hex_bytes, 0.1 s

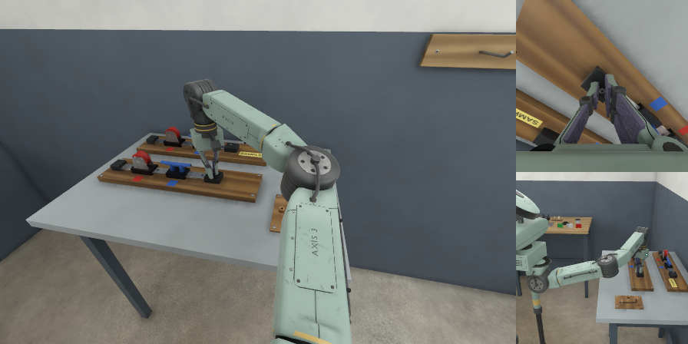R -152 403 574, -1 100 0, -87 0 -50, 9. Base. Camera 467, 0 58 81, 100 0 0

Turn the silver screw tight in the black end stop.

8008138018057FAA9CFFF800800800
